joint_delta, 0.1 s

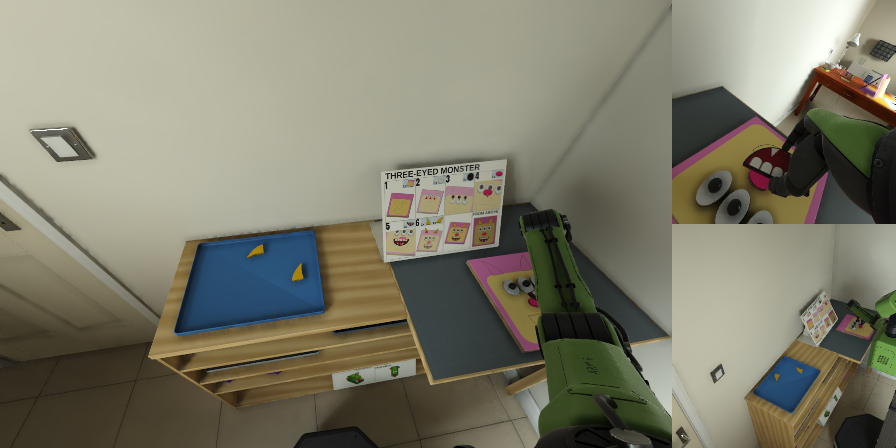R joints 32 42 53 -111 135, 401 -614 97, 7 -21 -98, -95 -32 0, 28, tips 15 15 124, 15 74 125, 6 44 67, -10 41 60. Torso joints 752. Base. Head -7 46. Camera 130 -10 709, 69 -8 -72, -12 -99 0

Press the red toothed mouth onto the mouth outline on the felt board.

R556500390492532486t500506500i501494499m500500500r500500500 B500500500
